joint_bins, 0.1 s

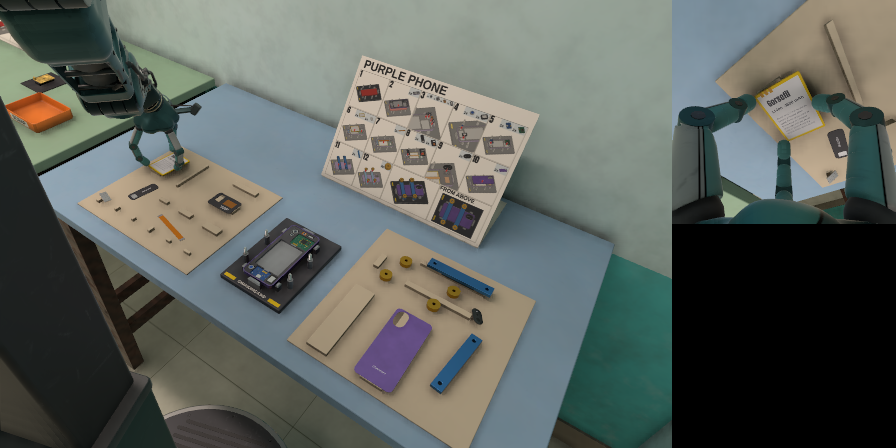R joints -32 39 33 -27 -38 -137, 553 265 24, 0 0 -100, -99 -11 0, 74, tips 0 -45 152, 39 23 153, -39 22 153. Torso joints 805. Base. Camera -273 -357 719, 72 15 -68, 26 -96 6

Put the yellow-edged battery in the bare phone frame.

128 128 129 128 128 128 116 128 129 128 128 128 128 128 127 128 128 128 128 128
